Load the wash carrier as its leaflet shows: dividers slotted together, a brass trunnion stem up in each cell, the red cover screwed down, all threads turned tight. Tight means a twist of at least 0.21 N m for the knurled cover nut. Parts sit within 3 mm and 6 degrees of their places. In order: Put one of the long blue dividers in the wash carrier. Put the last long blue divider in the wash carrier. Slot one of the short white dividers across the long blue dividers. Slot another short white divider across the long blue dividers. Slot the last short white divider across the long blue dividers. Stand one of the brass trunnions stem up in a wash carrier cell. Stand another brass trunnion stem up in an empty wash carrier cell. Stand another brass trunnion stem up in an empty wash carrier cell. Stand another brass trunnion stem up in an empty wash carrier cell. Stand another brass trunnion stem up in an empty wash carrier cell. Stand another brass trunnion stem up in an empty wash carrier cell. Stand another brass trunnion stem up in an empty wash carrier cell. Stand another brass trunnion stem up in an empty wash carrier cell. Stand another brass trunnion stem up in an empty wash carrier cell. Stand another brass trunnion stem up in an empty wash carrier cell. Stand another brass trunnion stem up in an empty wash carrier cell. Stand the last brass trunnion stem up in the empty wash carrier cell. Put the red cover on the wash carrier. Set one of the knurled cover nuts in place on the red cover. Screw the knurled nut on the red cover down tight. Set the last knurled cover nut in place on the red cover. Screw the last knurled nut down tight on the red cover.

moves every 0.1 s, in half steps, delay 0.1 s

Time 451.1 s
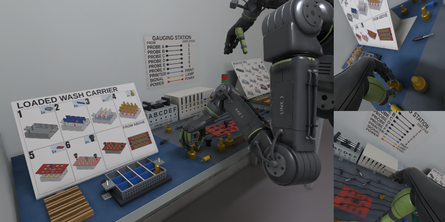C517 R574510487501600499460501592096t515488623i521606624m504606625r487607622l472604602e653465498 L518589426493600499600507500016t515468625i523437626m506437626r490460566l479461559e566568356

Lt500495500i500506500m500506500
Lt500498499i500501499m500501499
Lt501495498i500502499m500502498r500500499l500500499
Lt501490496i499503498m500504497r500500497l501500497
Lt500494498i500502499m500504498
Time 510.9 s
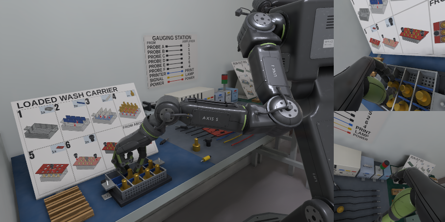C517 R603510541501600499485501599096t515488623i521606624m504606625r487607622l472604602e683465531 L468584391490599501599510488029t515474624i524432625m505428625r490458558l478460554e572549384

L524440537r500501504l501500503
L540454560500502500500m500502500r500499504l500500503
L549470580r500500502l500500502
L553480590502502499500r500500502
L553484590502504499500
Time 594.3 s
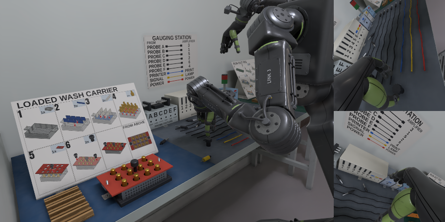C517 R577510519501600499460501592096t515488623i521606624m504606625r487607622l472604602e657465529 L537586449500600500462500407040t515481624i523425625m506426625r490460566l479461560e559550362

L497536495t501492499i500503500m500504499r500500499l500500499
L500530497498500501500t500501500i500499500m500501500r500500501
L502516499t500493499i500503500m500504499r500500499
L503504500t500503500i501500500m500498500r500500501l501500500
hold
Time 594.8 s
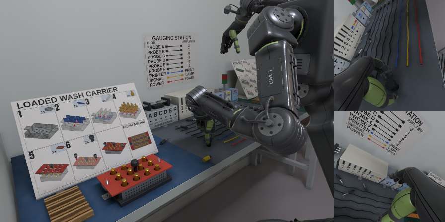C517 R577510519501600499460501592096t515488623i521606624m504606625r487607622l472604602e657465529 L537592448500600500462500407031t515475624i523428625m506430625r490460565l478461559e561550362

Lt500504501
Lt500497500i500504500m500504500
Lt500496500m500504500
Lt500495500i500504500m500504500
Lt500497500i500504500m500504500
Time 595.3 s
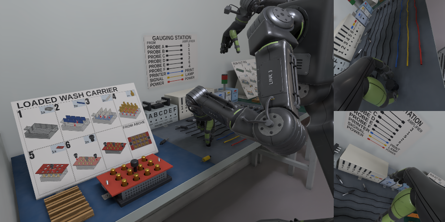C517 R577510519501600499460501592096t515488623i521606624m504606625r487607622l472604602e657465529 L537592448499600500462500407030t515475624i524431625m506431625r490460566l479461559e561550362

Lt500497500i500504500m500504500
Lt500497500i500504500m500504500
Lt500497500i500504500m500499500
Lt500501500i500504500m500499500
Lt499500500i499500500m500501500
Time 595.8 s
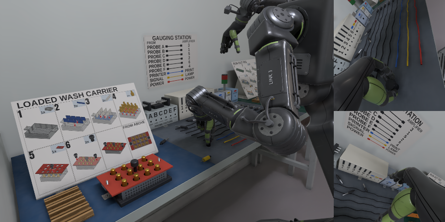C517 R577510519501600499460501592096t515488623i521606624m504606625r487607622l472604602e657465529 L537592448500600500462500407024t515473624i524436625m506433625r490460566l479461559e561550362

Lt500493498i499502499m500504499r500500499
Lt501486497i499504498m500507498r500500497l500500497
Lt501489498m500505499
L502494499t501489498i499505499m500506498r500500497
L502476499500496500500t501489497r500500497l501499498
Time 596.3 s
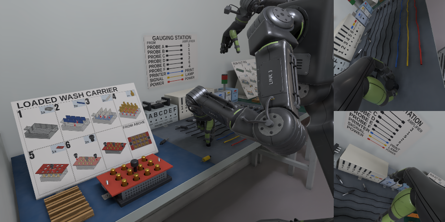C517 R577510519501600499460501592096t515488623i521606624m504606625r487607622l472604602e657465529 L537592448499600500462500407021t515471624i524436625m506434625r490460563l479461557e561550362

L500456500500492500500t501488497i499506499m500507498r500500497l501499498e499500498
L489436495500484500500i499507498m500508497r500500497l501499498e497498500
L473426490500474500500r500500497l500500498e495496496
L449436480500466500500t501486496l500500498
L428454470500464500500t501484495i499507498m500509497r500499497l500500498
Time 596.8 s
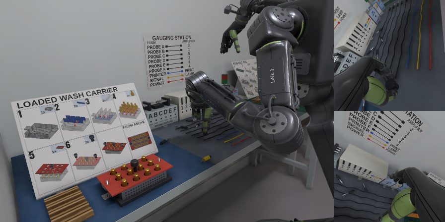C517 R577510519501600499460501592096t515488623i521606624m504606625r487607622l472604602e657465529 L530576446500600500481500402021t515471624i524437625m506434625r490460559l479460553e560549361

L414474465500464500500t502483495i499508498l500499498
L411488465500464500500
L410496463498464501500r499499499
L411498460498464501500l500499499
L412498459500464503500
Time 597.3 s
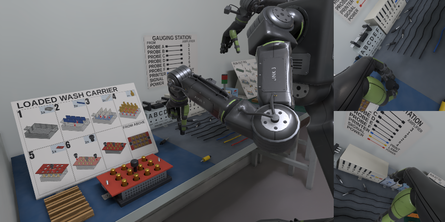C517 R577510519501600499460501592096t515488623i521606624m504606625r487607622l472604602e657465529 L508573437500600500512500401020t515471624i524437625m507434625r490459557l479459551e558548361

L414498455500464503500r500498499
L417498448500464500500e487504506
L420498442500464500500e487502506
L425498438498464501500e490498502
L429496435498464501500
